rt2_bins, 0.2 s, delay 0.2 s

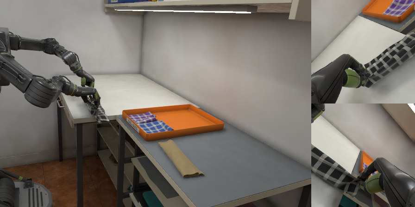R 481 -161 871, 48 -1 -88, 87 8 48, 0, tips 16 35 125, 23 50 126, 8 48 126, -10 43 56, -22 42 51. L 483 74 871, -4 0 -100, -100 9 4, 0, tips 15 -39 125, 25 -47 125, 6 -49 127, -10 -43 56, -22 -42 51. Base. Camera 190 -1460 1318, 42 86 -30, 91 -41 7

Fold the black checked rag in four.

0 118 133 119 127 121 128 255 128 128 128 128 128 128 128 128 128 128 128 128 128 128 128 118 133 120 127 111 128 255 128 128 128 128 128 128 128 128 128 128 128 128 128 128 128 128 128 128
